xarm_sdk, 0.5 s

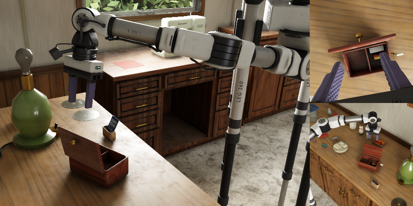R 560 -617 274, 18 -8 -98, -42 -91 0, 58. Camera 1358 -241 642, -90 -18 -39, -21 98 2
arm.set_servo_cartesian([560.2, -617.1, 274.1, -179.9, -11.1, -24.7])
arm.set_gripper_position(446)

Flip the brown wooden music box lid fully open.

arm.set_servo_cartesian([558.4, -616.1, 275.1, -179.9, -11.1, -24.7])
arm.set_gripper_position(469)
